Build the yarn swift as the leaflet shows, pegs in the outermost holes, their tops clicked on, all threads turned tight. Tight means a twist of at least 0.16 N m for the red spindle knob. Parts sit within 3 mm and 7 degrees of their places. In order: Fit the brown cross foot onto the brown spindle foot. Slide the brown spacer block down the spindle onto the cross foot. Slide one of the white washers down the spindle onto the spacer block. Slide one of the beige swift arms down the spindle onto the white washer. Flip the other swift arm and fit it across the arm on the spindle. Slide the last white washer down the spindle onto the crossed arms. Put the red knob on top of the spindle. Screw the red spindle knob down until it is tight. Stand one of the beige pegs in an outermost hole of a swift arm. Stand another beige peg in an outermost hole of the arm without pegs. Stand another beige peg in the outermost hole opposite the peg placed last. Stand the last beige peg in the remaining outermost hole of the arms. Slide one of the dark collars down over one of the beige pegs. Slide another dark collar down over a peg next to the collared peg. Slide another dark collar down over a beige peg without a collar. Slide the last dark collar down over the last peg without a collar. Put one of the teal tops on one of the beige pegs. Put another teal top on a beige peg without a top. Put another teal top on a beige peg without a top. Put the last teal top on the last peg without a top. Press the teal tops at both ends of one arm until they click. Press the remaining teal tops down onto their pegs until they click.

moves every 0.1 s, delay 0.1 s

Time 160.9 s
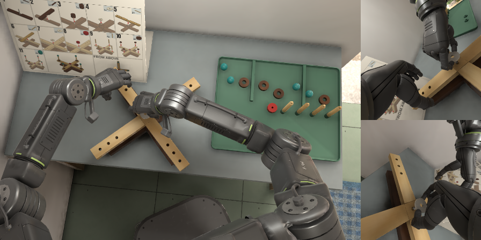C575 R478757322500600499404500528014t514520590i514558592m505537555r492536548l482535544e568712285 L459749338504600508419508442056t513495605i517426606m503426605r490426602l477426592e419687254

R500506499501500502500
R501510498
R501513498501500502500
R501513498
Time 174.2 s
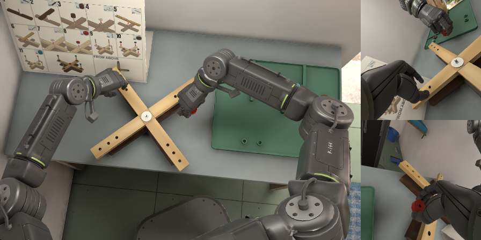C575 R510755326500600500422500437023t513521604i520556605m505557605r492536547l481535543e584693299 L459749339504600508419508442011t512477604i513444605m505464562r491466556l482467550e419687254

R429485491501495500500e443496519
R433488492501495500500e442496515
R445495493e449499508
R460502494500497501500
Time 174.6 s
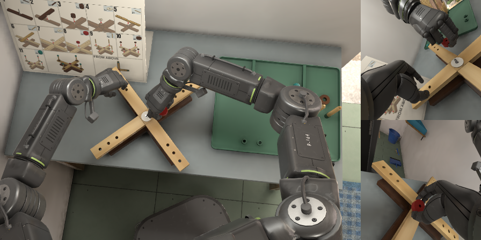C575 R489751323501600501426501433023t513521604i520556605m505557605r492536547l481535543e567692305 L459749339504600508419508442011t512477604i513444605m505464562r491466556l482467550e419687254

R477505496
hold
hold
R500500499501500500500
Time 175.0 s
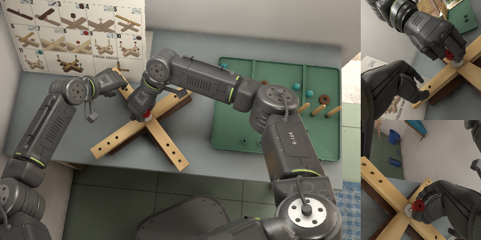C575 R478752322500600500427500431023t513521604i520556605m505557605r492536547l481535543e557693306 L459749339504600508419508442011t512477604i513444605m505464562r491466556l482467550e419687254

hold
hold
R501502498500500501500
R502504498
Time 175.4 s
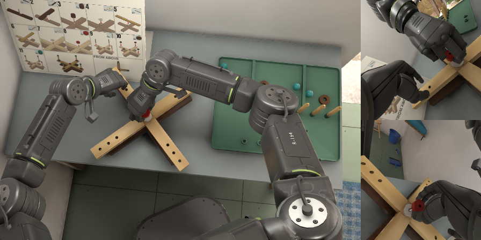C575 R478752322500600501427501431023t513521604i520556605m505557605r492536547l481535543e557693306 L459749339504600508419508442011t512477604i513444605m505464562r491466556l482467550e419687254

R502507498
R502507499500500501500
hold
hold
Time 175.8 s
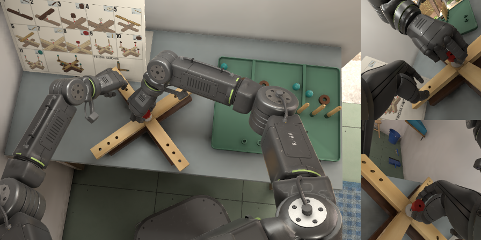C575 R479754322499600501427500431023t513521604i520556605m505557605r492536547l481535543e557694305 L459749339504600508419508442011t512477604i513444605m505464562r491466556l482467550e419687254

hold
hold
R500500499498500500500
R499502499497500500500
R499503499
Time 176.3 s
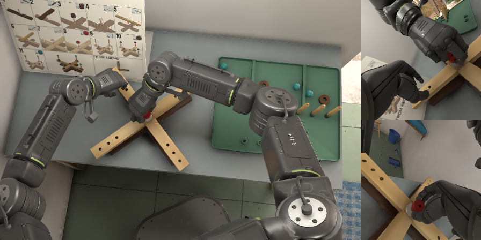C575 R479755322499600500427500431023t513521604i520556605m505557605r492536547l481535543e557694305 L459749339504600508419508442011t512477604i513444605m505464562r491466556l482467550e419687254

R500505499498500500500
R500505498
hold
hold
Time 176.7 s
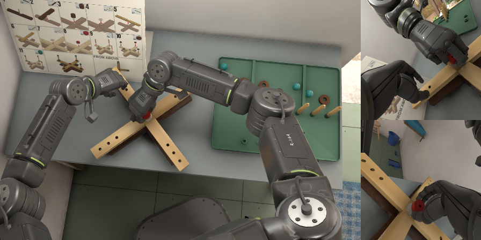C575 R478756322499600497427498431023t513521604i520556605m505557605r492536547l481535543e555695305 L459749339504600508419508442011t512477604i513444605m505464562r491466556l482467550e419687254

R501501499
hold
R500500499
hold
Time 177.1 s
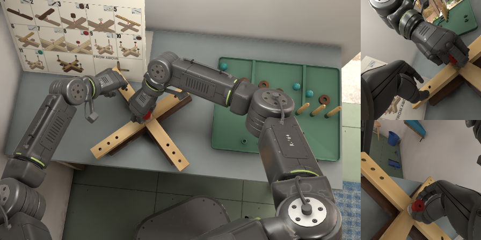C575 R479757322499600497427497431023t513521604i520556605m505557605r492536547l481535543e555695304 L459749339504600508419508442011t512477604i513444605m505464562r491466556l482467550e419687254

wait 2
R500500499500501501500
R500500499500508501500
R500500498500517500500
R500500498500529500500
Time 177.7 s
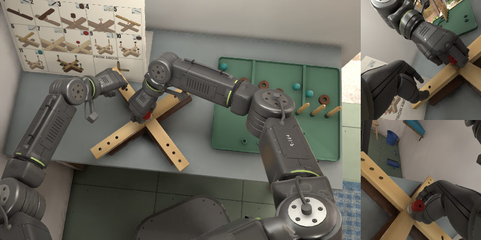C575 R478757322499600497425497434023t513521604i520556605m505557605r492536547l481535543e556695304 L459749339504600508419508442011t512477604i513444605m505464562r491466556l482467550e419687254

R500500499500541500500
R501500499500555500500
R501500499500566500500
R500500498500573501500
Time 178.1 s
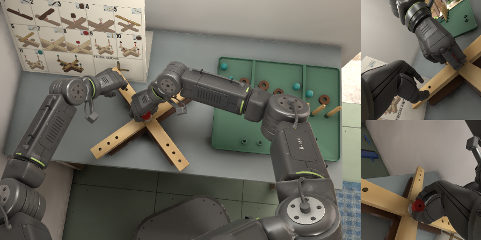C575 R478757322500600499404499472023t512521604i520556605m505557605r492536547l481535543e564697302 L459749338504600508419508442011t512477604i513444605m505464562r491466556l482467550e419687254

R499500498501576502500
R499499498501578503500
R499499500502578502500t504514496m499491497r500501500
R500499500502572502500
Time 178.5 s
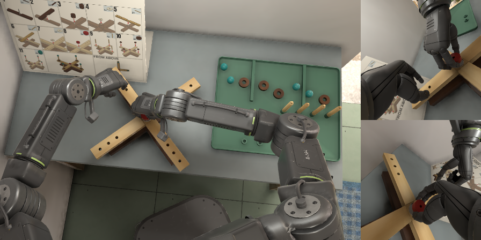C575 R478757322499600499413500548023t511521604i520556605m505558605r492536547l481535543e572705293 L459749339504600508419508442011t512477604i513444605m505464562r491466556l482467550e419687254

R500499500502560501500
R501499500502541501500
hold
hold
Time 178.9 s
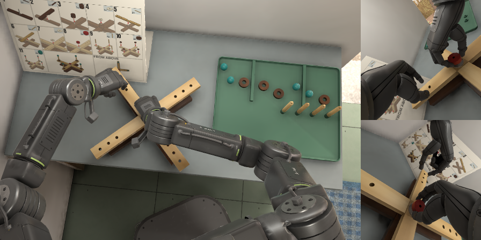C575 R478757322497600501455498589023t513521604i520556605m504557605r492536547l481535543e564716279 L459749338504600508419508442011t512477604i513444605m505464562r491466556l482467550e419687254

R501499499
hold
hold
R500499499500496499500t501511497i499494498m500494498 L502495495498496499500t500497500i500501500
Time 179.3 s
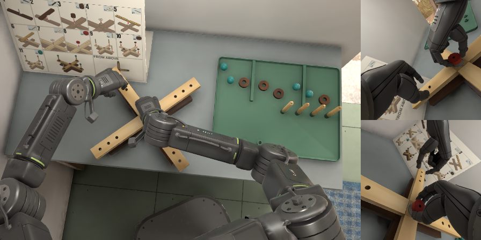C575 R478757322498600502460497592023t513521604i520556605m504557605r492536547l481535543e562717278 L459749339504600508419508442011t512477604i513444605m505464562r491466556l482467550e419687254

R500499499500489499500t500504499i500498499m500498499 L504491491496492498500t500495500i500503500
R500499499500477500500t500499500i500501500m500501500 L507491486494486496500
R500499499500464500500t500499500i500501500e524482526 L509494483492482494500t500496500i500504500
R501499499500453501500t500498500i500502500m500502500 L510498480492479492500t500497500i500504500
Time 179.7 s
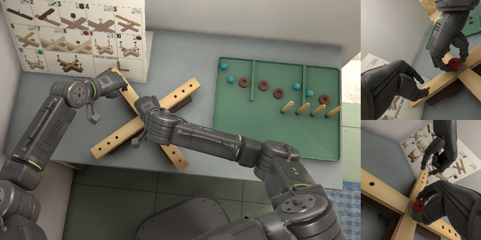C575 R478757322498600501448498585026t513519604i520557605m504558605r492536547l481535543e563716279 L460747336505600504425507435005t512473604i513447605m505464562r491466556l482467550e417687253

R501499499500445500500t499498500i500503500m500502500 L511501480491478491500i500504500
R502499500500441501500t499496500i500506500m500504500r500499501l500500501 L511504479492477491500t501494498i501506498m500500499r500500499l501500499
R502499500499439501500t499496500m501504500r500500503l500500502 L510505479492477490500t500499500i500501500m499500500r500501500l501500500
R502498501499439501500t500498500r500498505l500499503 L510505478493477490500t501494498i501505498m500500499r500500499l500500499
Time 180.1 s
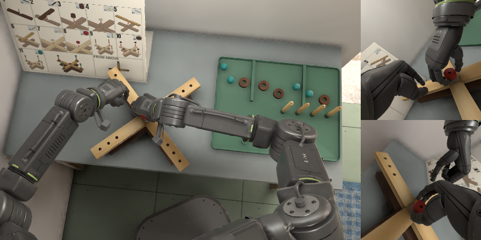C575 R478758321499600501410499543033t513516604i520561605m504562605r492536548l481535543e571708290 L463748330514599498443506418000t513468603i514453604m505464562r492466555l482467550e412687248

R502498502499439501500r500499503l501498505 L510505477493477489500t501487495i502513495m500500498r500500498l500500498
R500497503499439501500r500498503l501499503 L510505477494477489500t500502501i500498501m500500501r500499500l500500501
R499496502499439502500r500499503l500500502 L510505477494477488500t500502501i500498501m501500500r500499500l501500500e495514478
R497495500499442502500l500500501 L511505477495477488500t502501501m500500498r500500499l500499499
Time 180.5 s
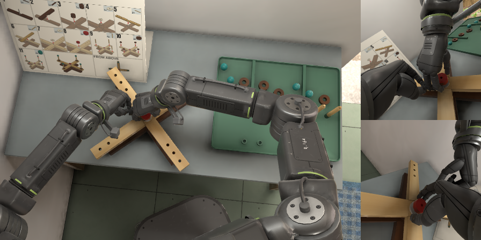C575 R479758322500600499402500480035t513515604i520563605m505562605r492534552l482534548e569697301 L466749324526597496465505406000t511466603i514455604m505464562r492466554l482467550e409691242

R497495499499449502500l500500501 L511506477496477488500t503504501i499497501m500500501r500500501l500500501
R497494498499464502500m500504500r500500502l501499502 L512507476497477488500l500500501
Rm500505500l500500501 L513508476498478488500t506504502i499497501m500500502
R497494498499491501500m499506500l500500501 L515509475498478487500t507504502
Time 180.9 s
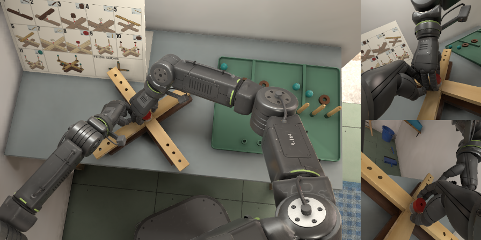C575 R479758322499600498424498435034t513515604i520563605m506560605r492533555l482533549e558694305 L469750317538592500490504401000t508468603i513451605m505464562r492466555l482467550e408696233

R498496499m499506500 L515508476499478487500t507502501
Rm498503500r499501501l500499500 L515509476499477487500t501499500i500504500
Rm498500500 L512509476500477488500t498498500i501507499
Rm497498500 L513510474501477488500i502512498
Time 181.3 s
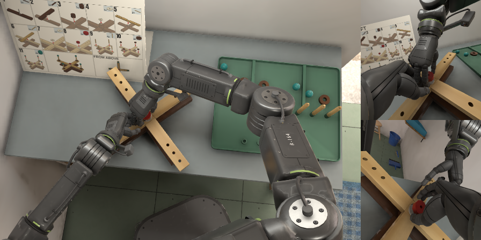C575 R479758321499600498429498430038t513515604i520563605m507568605r491534556l482533550e555694305 L472752311549586510515503401008t515472605i511439607m505463563r492466556l482467550e412705223

Rm497497500r500500499 L514512472502477488500i502518497
Rm496495500 L516515470503477488500i503525496
Rm495494500 L516521470503477489500i504532495
Rm493492500 L516534469503478490500i506540493e551527449
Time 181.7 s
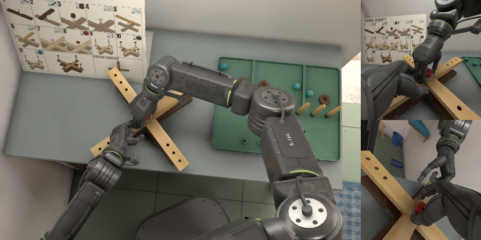C575 R479759320499600500431499428039t513514604i520563605m511570605r491534555l482532550e556694305 L475753306556579525539502408013t513470605i510425606m505463563r492466556l482467550e420714210

Rm491491500 L517547471503480491500i506547491e558524453
Rm491490500 L523554481502485493500i504555490e558521470
Rm490489499 L531551494i501561492
Rm498498500 L526534508i500509497
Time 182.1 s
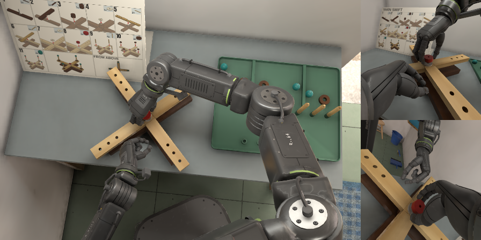C575 R478757322499600500429499429035t513515604i520563605m504561605r491534555l482532550e555693306 L480765300557572539556500417000t513471605i516462602m505463563r492466556l482467550e435721196

Rm502503500 L520523510t500497499i498489504
L512516507i498487505
Rm502503500 L506512503t500498499i498490503
hold
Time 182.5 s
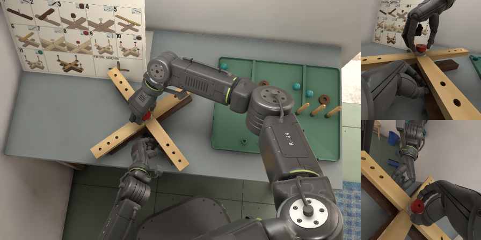C575 R478757322499600498428497431036t513515604i520563605m505563605r491534555l482532550e555693305 L486773303557572540558500418000t513470605i514454605m505463563r492466556l482467550e446724198

L501505499
hold
Lt497502500
hold
Lt496502500i499498501
Li499497501
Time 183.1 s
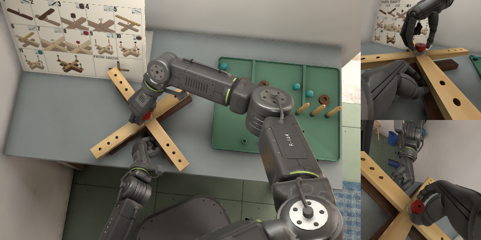C575 R478757322499600498428497431036t513515604i520563605m505564605r491534555l482532550e554694305 L486774303557571541558501418000t515470604i514453605m505463563r492466556l482467550e447725199

Lt498498500i500501500
Lt499493498i501505498m500500498r500500498l500500498
R501500500 Lt499490497i501509497m500500497l501500498
Li501507497r500500498
Lt498495499i500504499m500500497r500500498l501500498
Lt498497499i500502499r500500498
Li500502500m500500497r500500498l500500498
